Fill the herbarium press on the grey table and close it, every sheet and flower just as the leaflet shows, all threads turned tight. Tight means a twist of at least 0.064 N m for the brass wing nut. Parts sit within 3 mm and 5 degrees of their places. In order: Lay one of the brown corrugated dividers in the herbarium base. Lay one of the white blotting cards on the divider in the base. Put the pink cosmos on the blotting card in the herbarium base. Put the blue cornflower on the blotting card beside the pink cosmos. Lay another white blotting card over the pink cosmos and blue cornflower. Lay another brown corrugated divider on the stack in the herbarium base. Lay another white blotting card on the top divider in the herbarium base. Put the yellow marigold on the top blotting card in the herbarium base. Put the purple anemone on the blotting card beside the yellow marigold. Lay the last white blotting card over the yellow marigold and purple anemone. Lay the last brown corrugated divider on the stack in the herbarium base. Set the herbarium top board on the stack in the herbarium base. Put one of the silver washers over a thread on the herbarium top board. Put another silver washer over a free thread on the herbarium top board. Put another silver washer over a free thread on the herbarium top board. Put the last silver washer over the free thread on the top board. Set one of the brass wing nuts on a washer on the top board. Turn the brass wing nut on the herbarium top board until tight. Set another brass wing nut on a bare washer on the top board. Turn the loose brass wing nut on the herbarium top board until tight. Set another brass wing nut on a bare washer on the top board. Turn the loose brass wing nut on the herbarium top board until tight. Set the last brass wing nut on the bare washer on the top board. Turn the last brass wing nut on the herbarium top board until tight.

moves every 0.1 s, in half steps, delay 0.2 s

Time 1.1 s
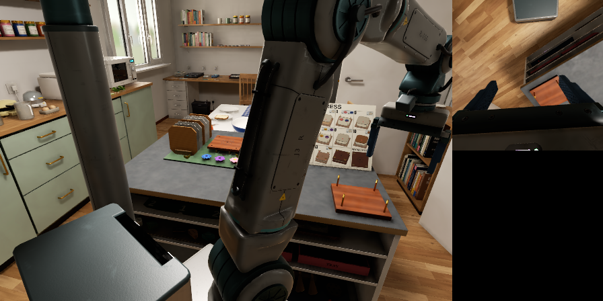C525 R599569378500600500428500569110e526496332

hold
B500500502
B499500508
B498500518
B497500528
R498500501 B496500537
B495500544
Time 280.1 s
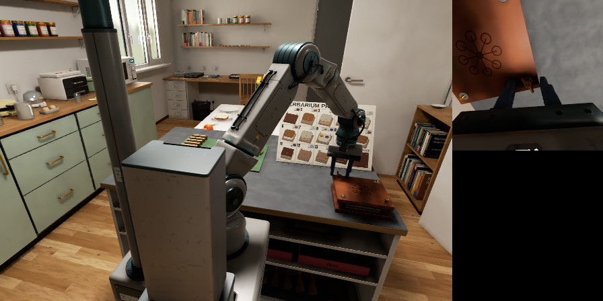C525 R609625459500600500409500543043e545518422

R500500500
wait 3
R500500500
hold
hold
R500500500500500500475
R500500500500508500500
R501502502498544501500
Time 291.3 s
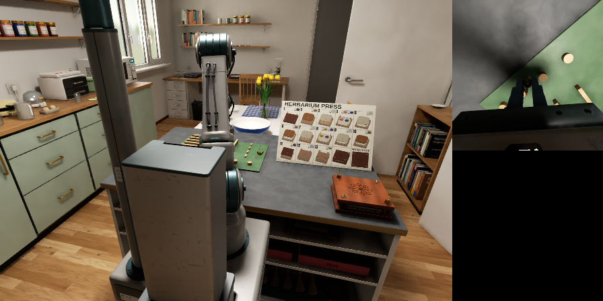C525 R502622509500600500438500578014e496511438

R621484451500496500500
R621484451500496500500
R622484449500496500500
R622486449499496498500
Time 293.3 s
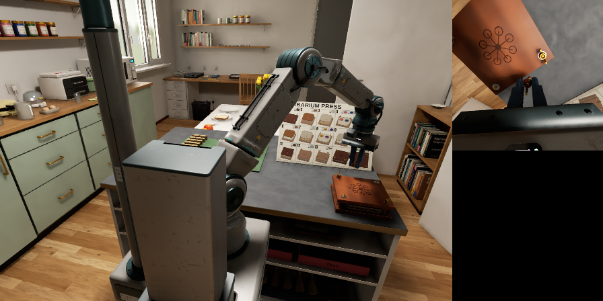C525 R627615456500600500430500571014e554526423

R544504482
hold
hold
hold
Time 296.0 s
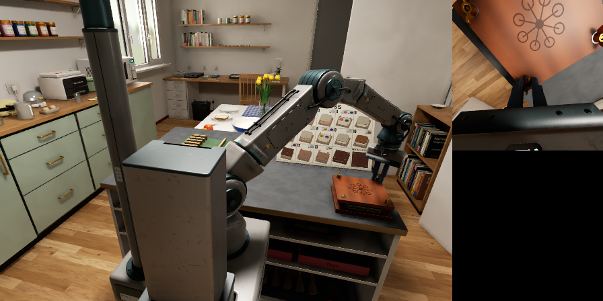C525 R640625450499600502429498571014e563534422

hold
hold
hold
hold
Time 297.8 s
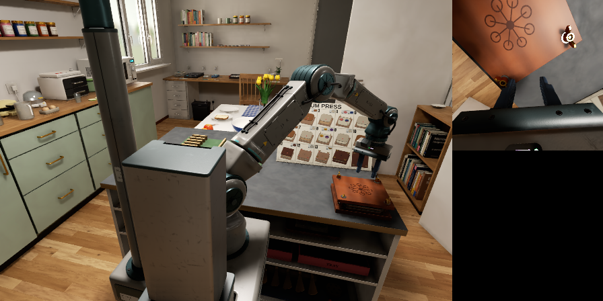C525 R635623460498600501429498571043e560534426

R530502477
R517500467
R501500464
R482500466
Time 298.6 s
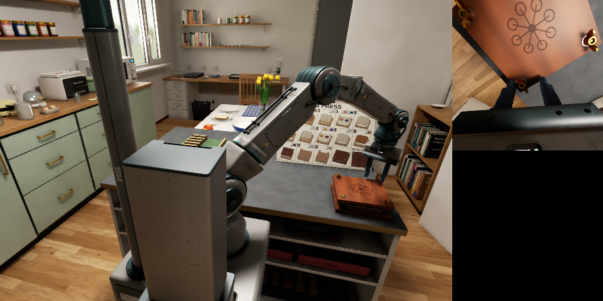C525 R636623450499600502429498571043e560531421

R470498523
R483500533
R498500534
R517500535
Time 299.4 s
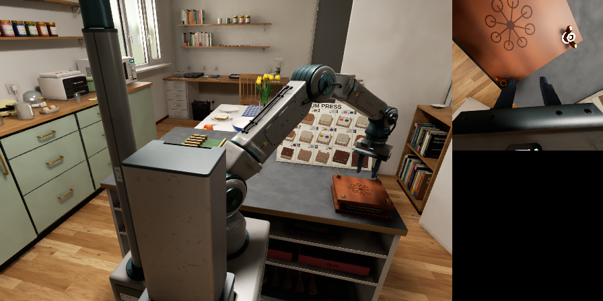C525 R635623460498600501429498571043e560534426

R530502477
R517500467
R501500464
R482500466
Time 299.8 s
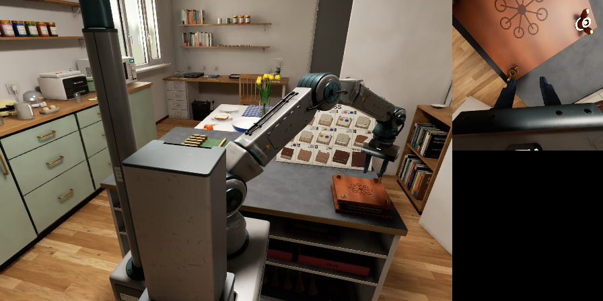C525 R640624456498600501429498571043e564537424

R471500469
R466500475
R465498487
R466498508
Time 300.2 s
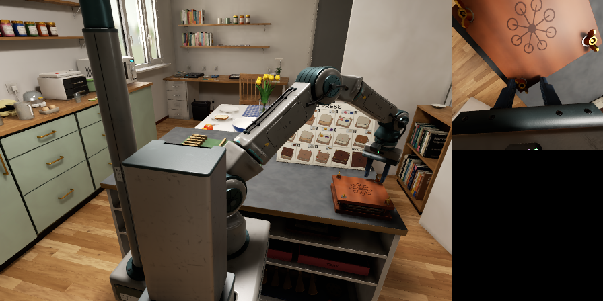C525 R636624450499600502429498571043e560531421

R470498523
R483500533
R499500536
R517500535
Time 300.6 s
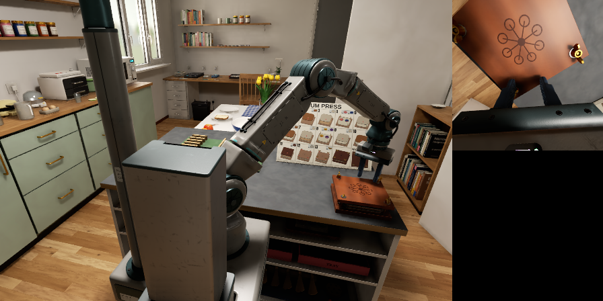C525 R630623453499600501429498571043e557528422

R528500534
R534500525
R536502511
R533502490
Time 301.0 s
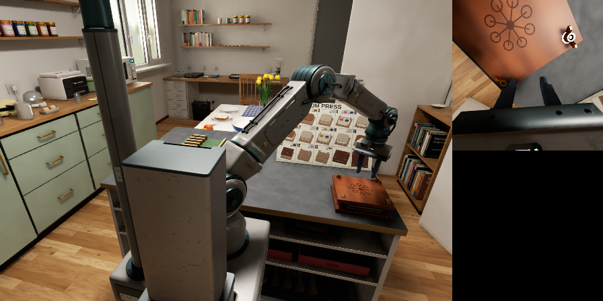C525 R635623460498600501429498571043e560534426

R529502475
R517500467
R502500466
R483500468
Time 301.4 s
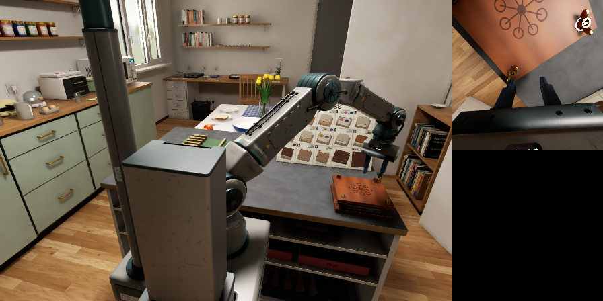C525 R640624456498600501429498571043e564537424

R471500469
R465500474
R465498487
R468498507
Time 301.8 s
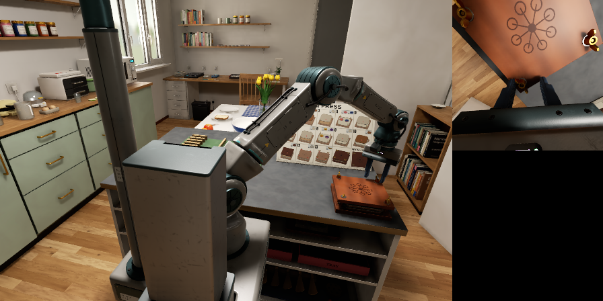C525 R636624450499600502429498571043e560531421

R470500523
R483500533
R498500537
R517500535
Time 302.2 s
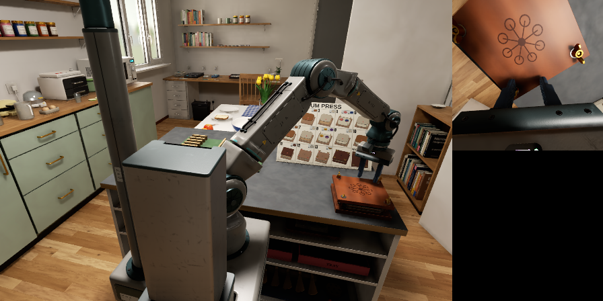C525 R630624453499600501429498571043e557528422

R529500531
R534500525
R534500512
R534502492
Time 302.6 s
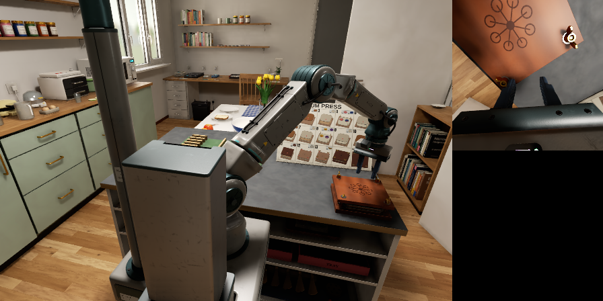C525 R635624460498600501429498571043e560534426

R530502477
R517502467
R501500464
R479498466
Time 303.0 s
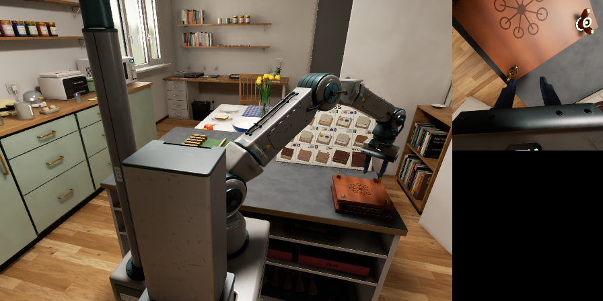C525 R640624456498600501429498571043e564537424

R471500469
R491504479
R518506491
R524508499
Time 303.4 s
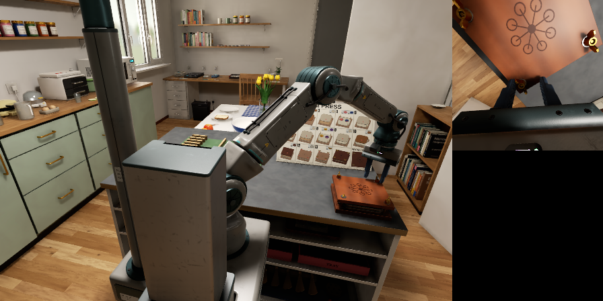C525 R637624450499600502429498571043e562532421

hold
hold
hold
R500500500499500498475
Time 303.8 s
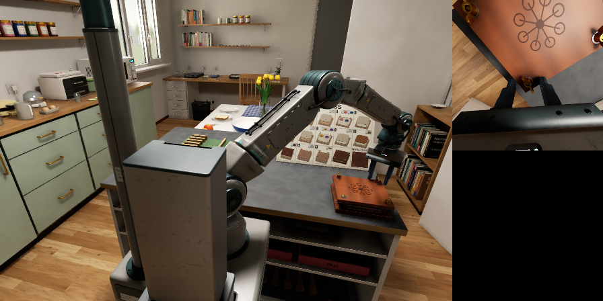C525 R640625450498600501429498571043e564535421

R500498500498506497500
R498498501496536498500
R498500501496570498500
R500500500498588497500
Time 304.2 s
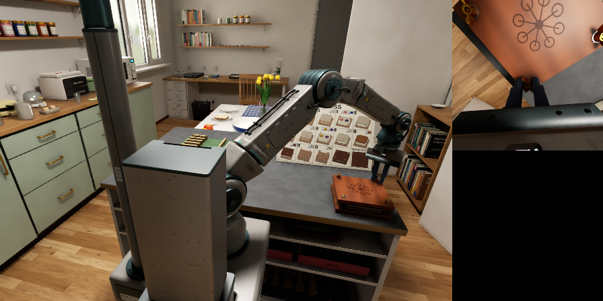C525 R640625450500600500436500577018e563534423

R500500500499588498500
R500500500500568500500
R500500500500544500500
R500500500500528500500
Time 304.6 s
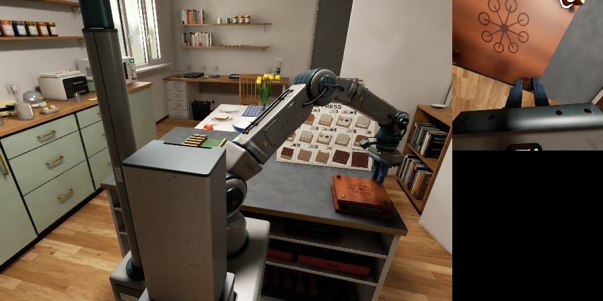C525 R640625450501600499488501599018e561535427

R500500500500522500500
R500500500502518499500
R500500500502516499500
R500500500500514500500
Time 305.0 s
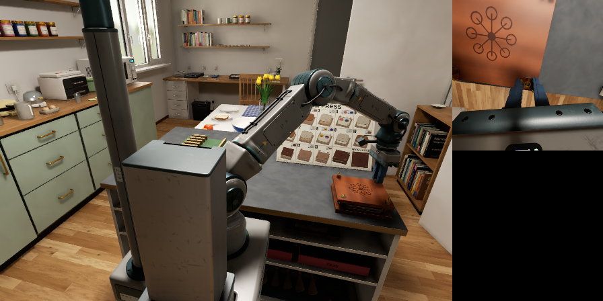C525 R640625450501600499506501600018e560535428

R498500501500512500500
R498500501500508500500
hold
hold
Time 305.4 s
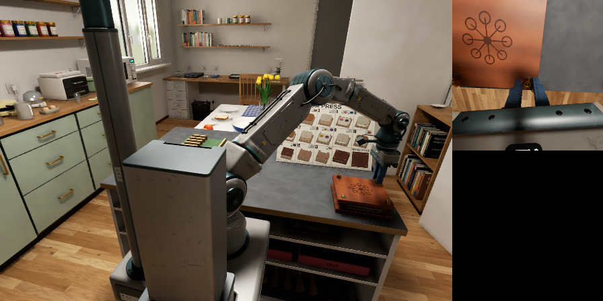C525 R640625450501600499513501599019e560536429

R500500500500502500509
hold
hold
hold
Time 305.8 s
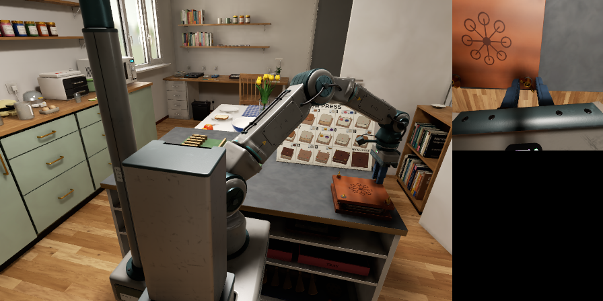C525 R640625450501600499514501599028e560536429

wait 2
R499476498
R494456505
R464452532
R431468561
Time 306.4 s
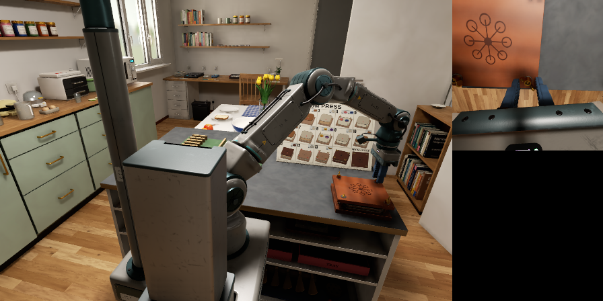C525 R640621450501600499514501599028e559534428

R409480582
R400488586
R397494589
R394496588
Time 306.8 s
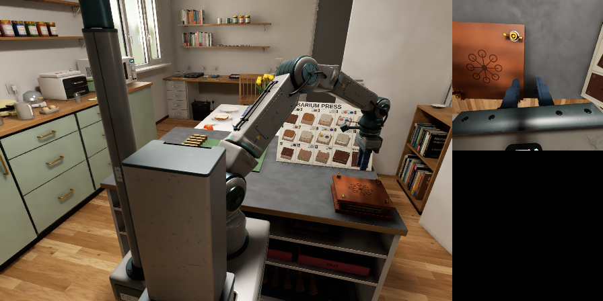C525 R623616465501600499515501599028e547526433

R394500586
R392504582501498502500
R391508581
R391508581
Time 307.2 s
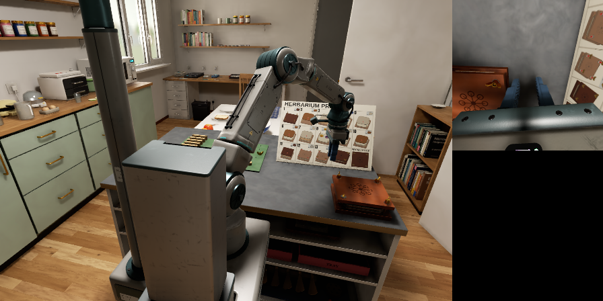C525 R601616483501600499514501599028e533522439

R393512581
R395512583
R397516586
R401516591
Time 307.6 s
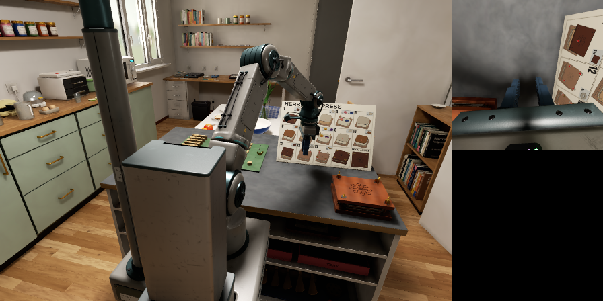C525 R579618500501600499514500599028e522521445

R406518594
R410518599501498502500
R414522601
R418522600
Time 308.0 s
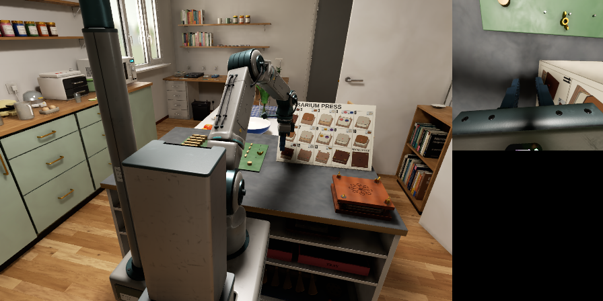C525 R560621519501600500513500599028e514526453

R428520587
R444514568
R469508539
hold
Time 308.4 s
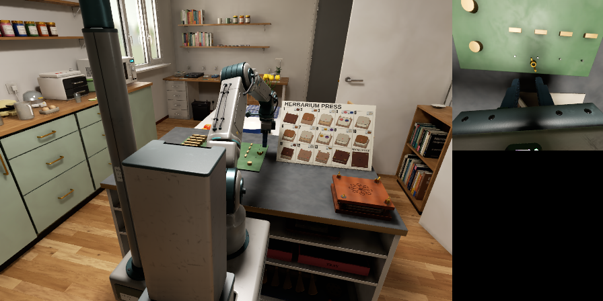C525 R545625537500600499513500599028e508537463

hold
R502498499
hold
hold
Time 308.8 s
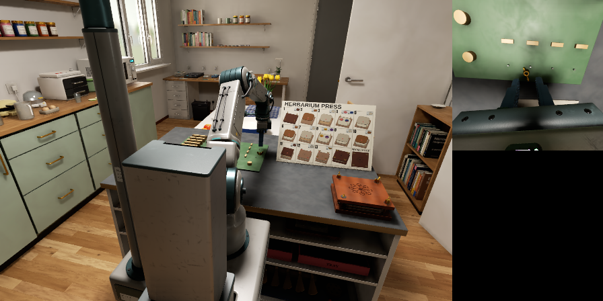C525 R543626539500600500513500599028e508538464

hold
R502500499
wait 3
R500516497500500500497
R499532496
R499548496
R499550498
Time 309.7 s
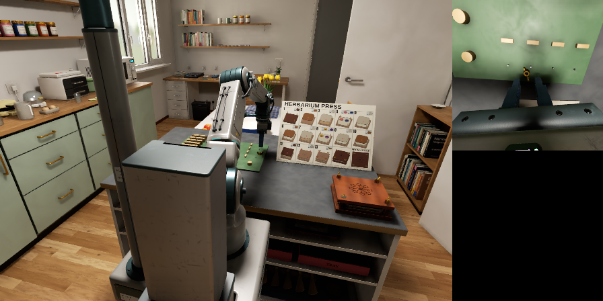C525 R544629538500600500513500599025e508539464

R500546497
R500534497
R500518500
R500506500
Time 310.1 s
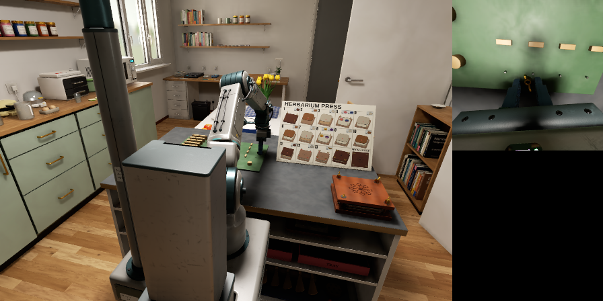C525 R543638538500600500513500599025e509542466

hold
hold
R500498500500500500475
hold
hold
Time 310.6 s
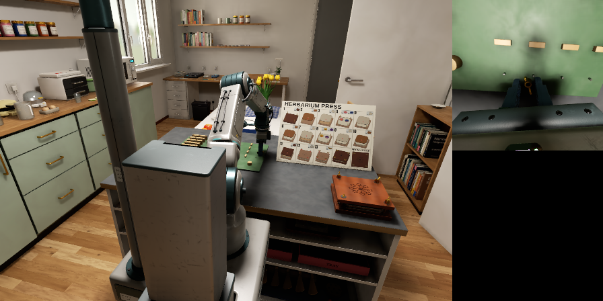C525 R543639538500600500513500599025e509542466

R500500500
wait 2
R503482500
R506464495500498500500
R517452477500494500500
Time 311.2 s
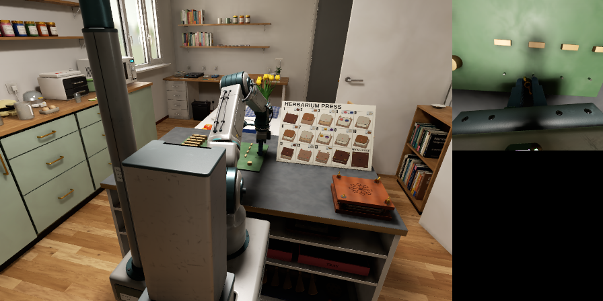C525 R543638538500600500513500599014e509542466

R530454450500490500500
R544464419500484500500
R553476394500478500500
R560482384500474500500
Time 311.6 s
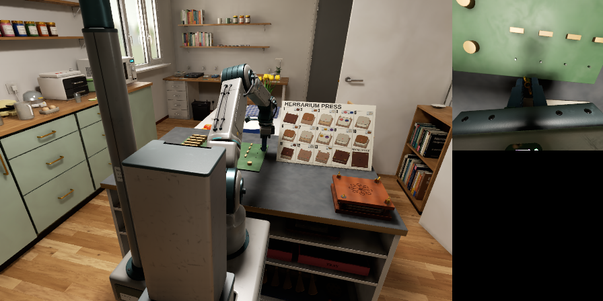C525 R549629529500600500506500600014e510532459

R560480381498472501500
R559478382498472501500
R559478382499472498500
R559478382499470498500
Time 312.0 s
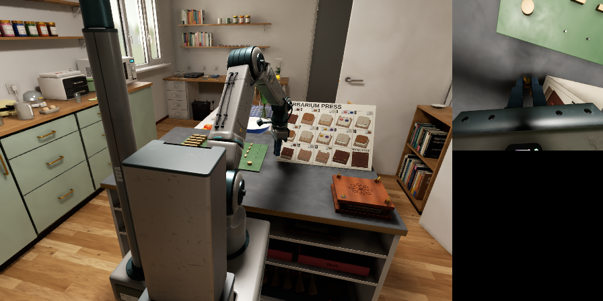C525 R561625505500600500487500599014e517519445

R556478382500470500500
R557480384498470501500
R557480384498470501500
R559480382499470498500
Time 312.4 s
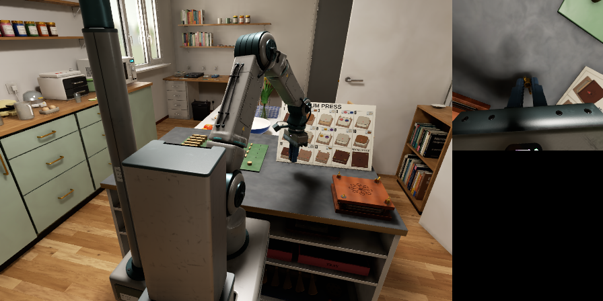C525 R573621480500600501466499594014e521511431

R557480381499470498500
R557484381500470500500
R559488382498470501500
R561492383499472498500
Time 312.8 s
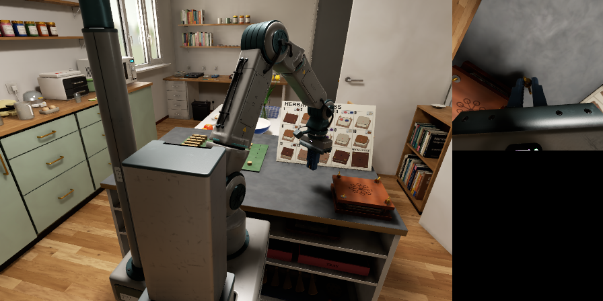C525 R585617456500600500447500585014e525506418

R558496385499474498500
R550498401500480500500
R539500422500484500500
R523502457
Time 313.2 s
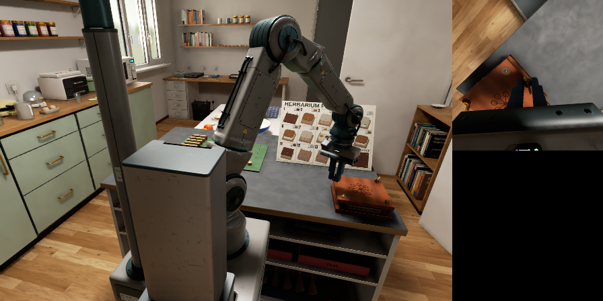C525 R596616433500600500433500574014e530504409

R508500484499496498500
hold
hold
hold
